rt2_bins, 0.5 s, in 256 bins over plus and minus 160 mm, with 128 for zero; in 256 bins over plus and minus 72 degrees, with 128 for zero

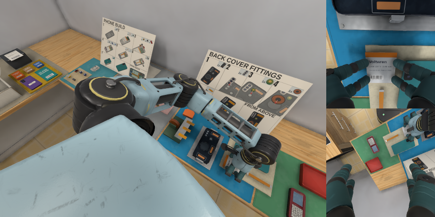R 544 -165 331, 0 0 -100, 0 100 0, 112, tips 19 -66 131, 19 66 131, -19 66 131, -19 -66 131. L 412 10 14, 0 0 -100, 91 42 0, 40, tips 19 29 115, 19 -28 114, -19 -28 114, -19 29 114. Base. Head 58 55. Camera 92 60 624, 30 49 -82, 85 -53 0

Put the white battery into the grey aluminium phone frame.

0 128 128 128 128 128 128 0 128 128 128 128 128 128 128 128 128 128 128 128 121 143 169 128 128 123 197 128 128 128 128 129 128 128 129 128 128 127 128 128 128 128 128 128
